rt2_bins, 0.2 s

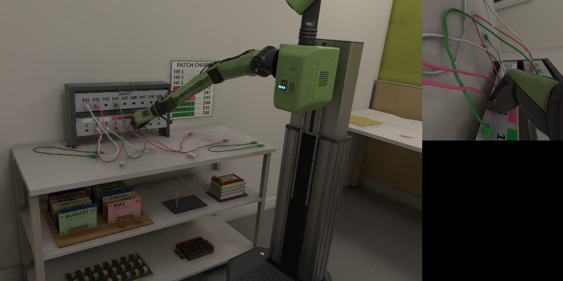R 348 -749 839, -7 -72 -69, 99 -10 1, 0, tips 15 37 125, 16 54 126, 6 44 73, -10 41 65. Base. Camera 1210 854 1352, -62 -73 -30, -77 63 7

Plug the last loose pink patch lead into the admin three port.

0 126 124 128 128 128 128 255 129 132 126 129 124 126 128 128 127 128 128 127 128 128 128
